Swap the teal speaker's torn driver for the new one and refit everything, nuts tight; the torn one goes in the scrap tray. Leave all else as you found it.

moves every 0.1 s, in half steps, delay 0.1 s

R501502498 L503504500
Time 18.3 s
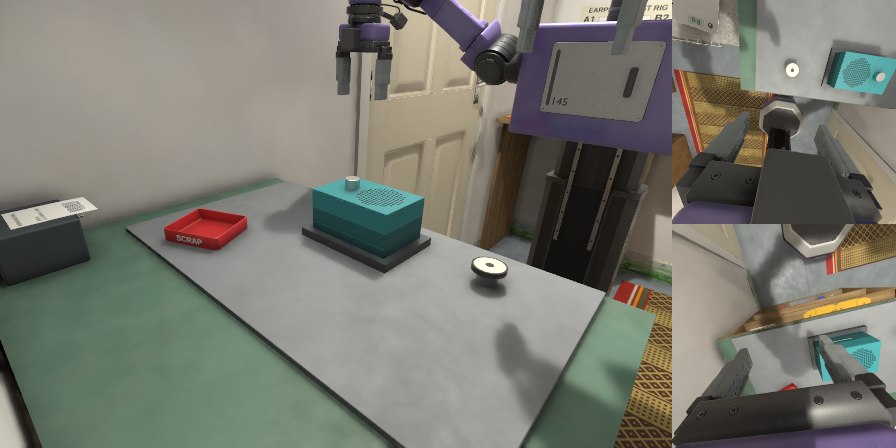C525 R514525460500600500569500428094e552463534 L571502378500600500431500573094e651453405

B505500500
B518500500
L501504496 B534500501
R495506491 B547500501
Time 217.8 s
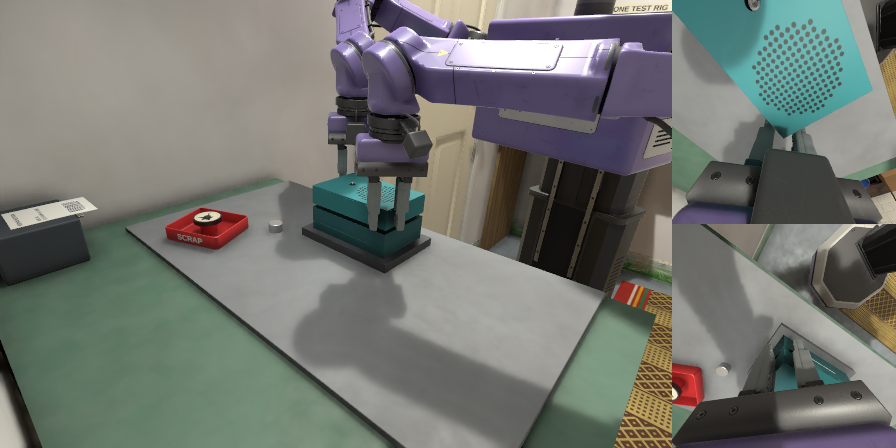C525 R510562429500600500600500502028e518475507 L521562382500600499600500502028e596507343

R506512492 L502512514502502501500
R506516492 L502516514
R507518491 L502518514e494524508
R506522492 L502522514e494526508
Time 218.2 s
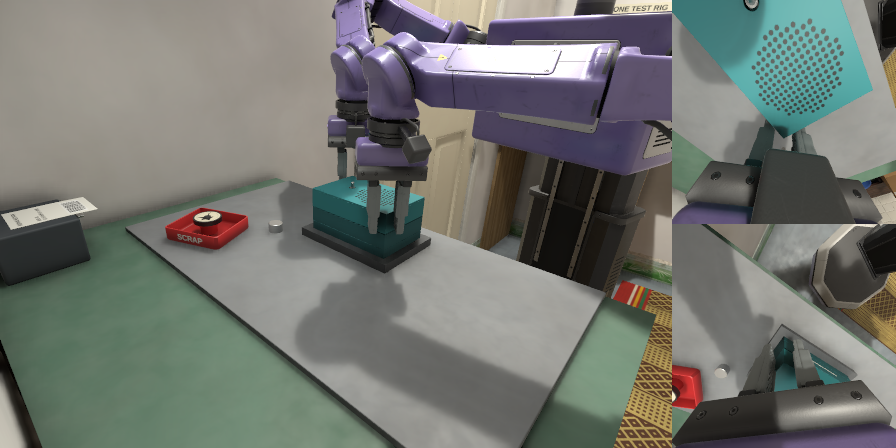C525 R510563429500600500600500502028e517476507 L521563382500600499600500501028e596508344

R506522492498500499500 Le494522508
L502520514503500500500
R506512492 L500512513
R506504492 L500506513
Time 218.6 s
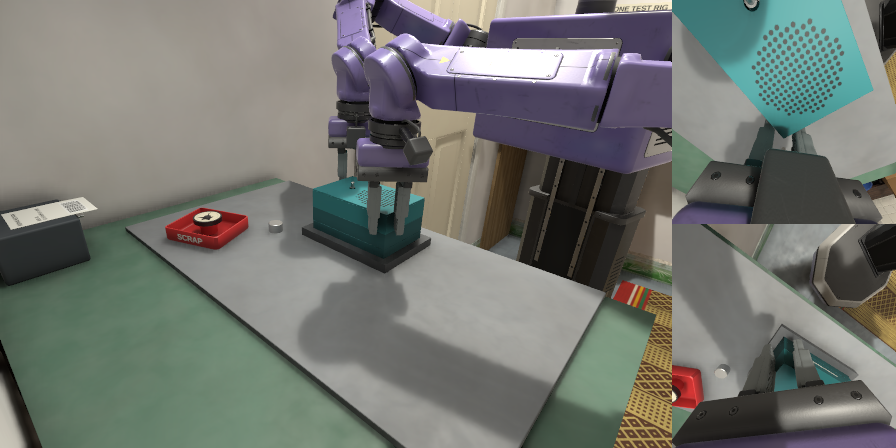C525 R510564429499600499600501502028e517476507 L521564382499600499600501502028e596510344

R506500492 L500500513
R506496492 L501496511
R506494492
hold
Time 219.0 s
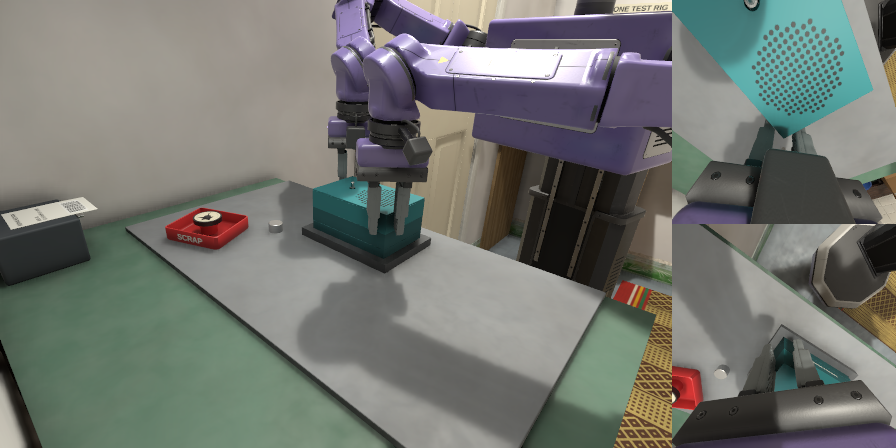C525 R510564429500600500600500502028e517475507 L521564382500600499600500502028e596509343

hold
R506498492 L501498511
R506500492497498500534 L501500511502500501534
hold
R504502495500500500500
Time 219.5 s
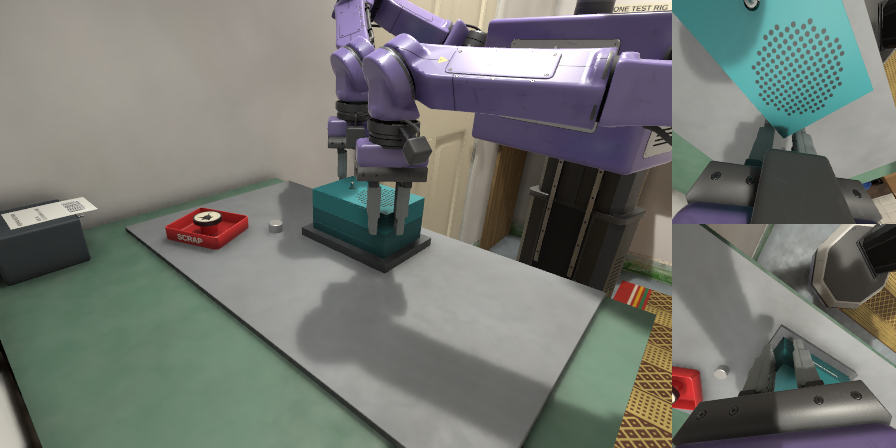C525 R510564428500600500600500502036e517475506 L521564383500600499600500502037e596509343

L502502501
R502496501 L503496500
R503466502e503498505 L504468501
R500434500500496500500e508488509 L509434502
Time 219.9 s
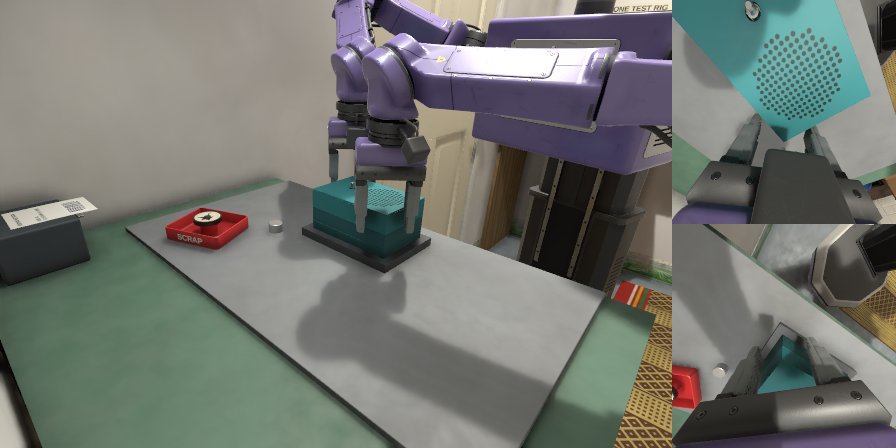C525 R510564428500600500600500502062e517475506 L520563384500600500600500501062e596509344

R475426490500482500500 L537418504
R445440479500468500500 L569422507
R420472469500458500500 L596436508e551462462
R406500463500454500482 L607446507501500498532e561468459
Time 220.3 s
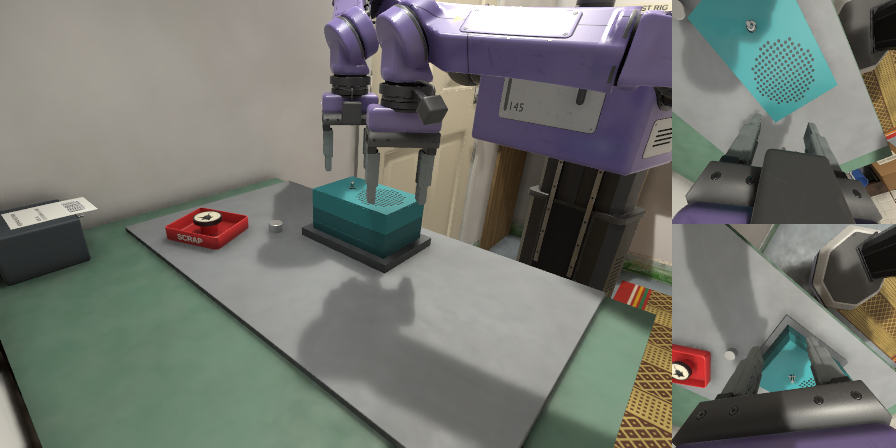C525 R506552426500600499599500511062e519473507 L526551384499600500600501501062e599501341

R402522463500454503500 L612454507e564472462
R405536465500454503500 L608458509e562472468
R411548467499454502500 L595466509
R420558469499454502500 L581472508
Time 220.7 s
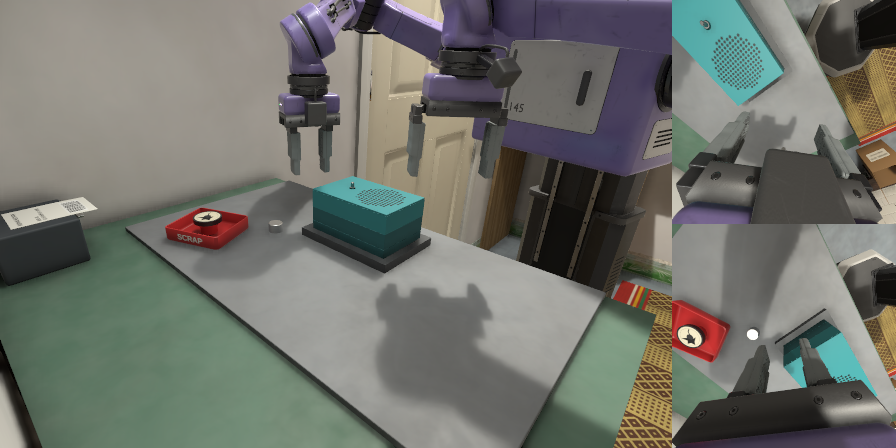C525 R488554419501600500592499539044e515481499 L545541386499600500600501502094e611495333

R438564478499460502500 L556482504
R458560485499468502500 L536490503
R479546494499478502500
R493530497499488504500 L510500503
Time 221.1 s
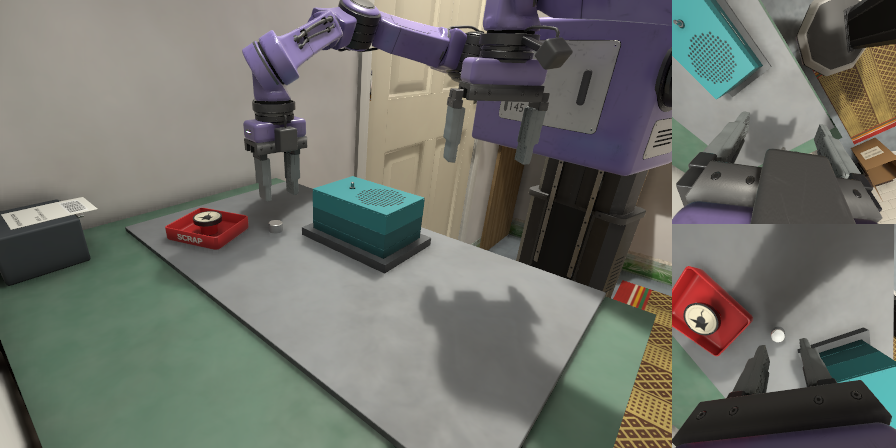C525 R475565415501600500578499563044e513492489 L556537386499600500600501502094e619491330

R501516498499494504500
R503508500
hold
R503502502500500500500
